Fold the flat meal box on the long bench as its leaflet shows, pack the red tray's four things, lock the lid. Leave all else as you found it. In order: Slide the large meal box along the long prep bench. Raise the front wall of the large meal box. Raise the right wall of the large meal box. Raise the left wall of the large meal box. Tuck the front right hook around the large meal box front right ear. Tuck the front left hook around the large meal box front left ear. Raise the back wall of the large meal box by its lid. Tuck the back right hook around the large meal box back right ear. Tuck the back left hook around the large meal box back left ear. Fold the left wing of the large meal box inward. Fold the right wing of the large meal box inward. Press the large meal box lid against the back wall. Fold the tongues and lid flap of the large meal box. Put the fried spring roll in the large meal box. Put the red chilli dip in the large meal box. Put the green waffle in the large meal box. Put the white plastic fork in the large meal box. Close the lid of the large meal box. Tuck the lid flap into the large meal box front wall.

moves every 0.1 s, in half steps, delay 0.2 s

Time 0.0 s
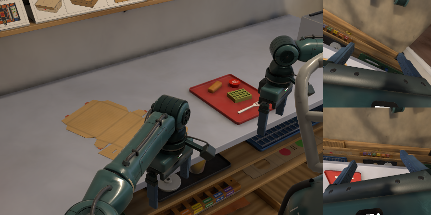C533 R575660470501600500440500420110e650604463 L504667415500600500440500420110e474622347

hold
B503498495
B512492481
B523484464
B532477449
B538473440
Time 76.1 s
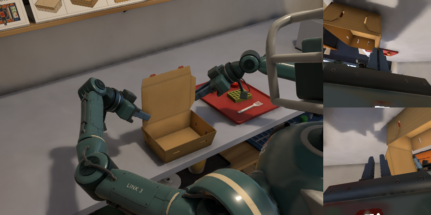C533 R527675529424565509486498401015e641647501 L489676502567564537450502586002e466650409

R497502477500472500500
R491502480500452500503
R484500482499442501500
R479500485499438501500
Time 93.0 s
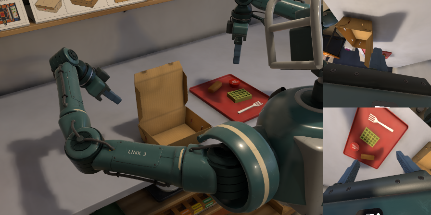C533 R564657563500600499494499400085e631619537 L467662504560575529455501589000e459642420

R471570550503422500500
R469568548501422501481
R468568550501422501500
R472562546503428500500
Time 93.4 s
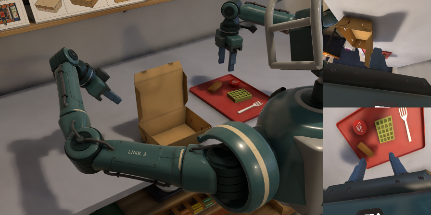C533 R557672574500600499552499414052e621626538 L467662504560575529455501589000e459642420

R483538528501456499500
hold
R499500501501498501500
hold
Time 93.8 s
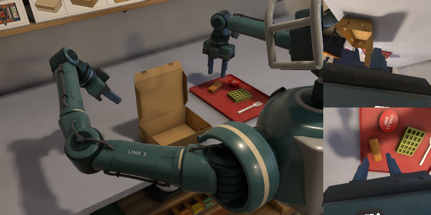C533 R552683581500600498582499443043e612630538 L467662504560575529455501589000e459642420

R500504500
R499524499e503504500
R497548497500502500500
R497552497
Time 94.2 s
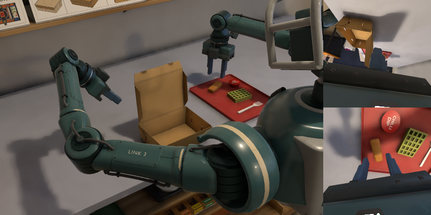C533 R552684581500600499582500443043e613631538 L467662504560575529455501589000e459642420

R499546499
R499540499
R500534500
R500520500
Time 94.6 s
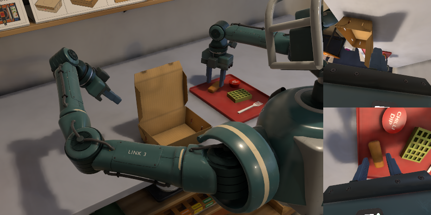C533 R551695580500600499582500443043e613636538 L467662504560575529455501589000e459642420

R500506500
hold
R500500500500500500478
hold
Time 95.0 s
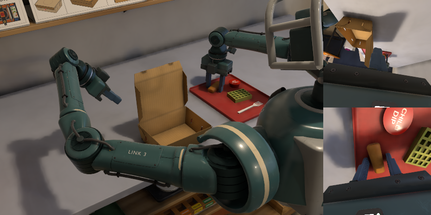C533 R551699580500600499582500443043e613637538 L467662504560575529455501590000e459642420

hold
hold
hold
hold
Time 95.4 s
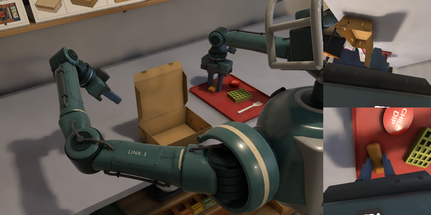C533 R551699580500600499582500443024e613637538 L467662504560575529455501590000e459642420

hold
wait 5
R499472499
R498446493
R497442472500504500500
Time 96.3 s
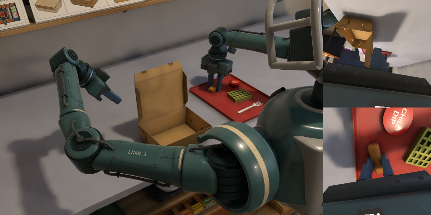C533 R551696580500600499582499443023e613636538 L467662504560575529455501589000e459642420

R494454446500510500500e530472504
R489466420500514500500e533472504
R485478398499516499500
R484484387497518500500
